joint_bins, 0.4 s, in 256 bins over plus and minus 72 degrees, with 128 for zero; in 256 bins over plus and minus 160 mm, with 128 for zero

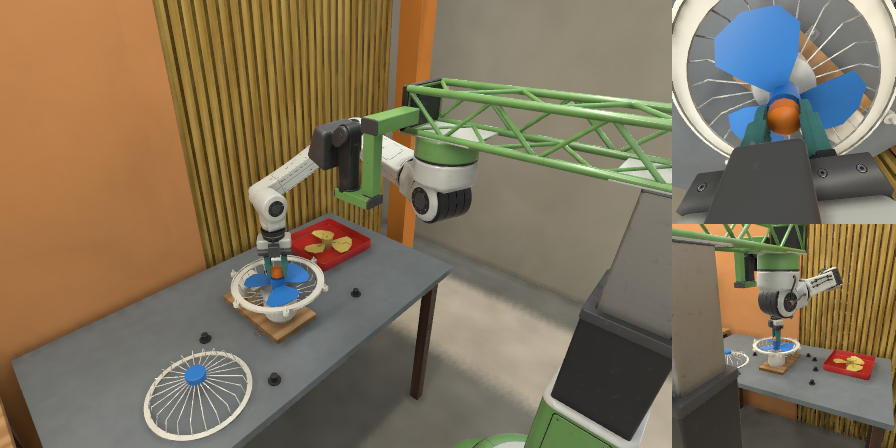R joints 19 100 -112 102 -84 66 119, 719 213 187, 0 0 -100, 64 77 0, 36. Torso joints 448. Base. Camera -92 765 873, 62 -62 -48, -71 -71 -1

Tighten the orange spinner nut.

128 128 128 128 128 128 128 146 128 128 128 128
